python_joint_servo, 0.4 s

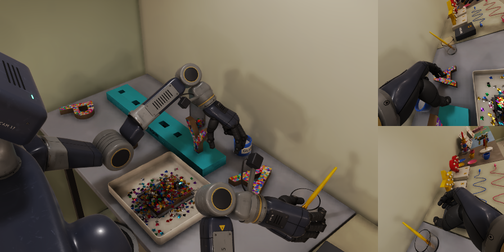R joints 53 51 -61 122 -6 -102 124, 531 -326 218, 88 5 -47, 4 -100 -4, 32, tips 15 23 124, 21 71 125, 4 70 125, -12 71 122, -28 73 109. L joints -4 70 -2 44 41 -94 -47, 639 29 122, -9 -14 -99, -43 90 -9, 63, tips 15 -8 125, 24 -85 126, 7 -86 125, -10 -40 66, -21 -39 60. Torso joints 461. Base. Camera -89 -632 926, 53 60 -59, 73 -68 -2
right.servo_j([0.921, 0.883, -1.060, 2.136, -0.108, -1.787, 2.171])
right.gripper.move(0.032)
right.move_thumb(0.015, 0.023, 0.124)
right.move_index(0.021, 0.071, 0.125)
right.move_middle(0.004, 0.070, 0.125)
right.move_ring(-0.012, 0.071, 0.122)
right.move_little(-0.028, 0.073, 0.109)
left.servo_j([-0.069, 1.217, -0.031, 0.763, 0.720, -1.638, -0.824])
left.gripper.move(0.063)
left.move_thumb(0.015, -0.008, 0.125)
left.move_index(0.024, -0.085, 0.126)
left.move_middle(0.007, -0.086, 0.125)
left.move_ring(-0.010, -0.040, 0.066)
left.move_little(-0.021, -0.039, 0.060)
torso.move(0.461)
base.move(0.000, 0.000, 0.000)

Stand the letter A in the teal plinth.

right.gripper.move(0.033)
right.move_ring(-0.012, 0.071, 0.121)
right.move_little(-0.027, 0.072, 0.110)
left.servo_j([-0.099, 1.241, -0.088, 0.627, 0.688, -1.591, -0.951])
left.gripper.move(0.062)
left.move_index(0.024, -0.086, 0.126)
left.move_middle(0.006, -0.085, 0.126)
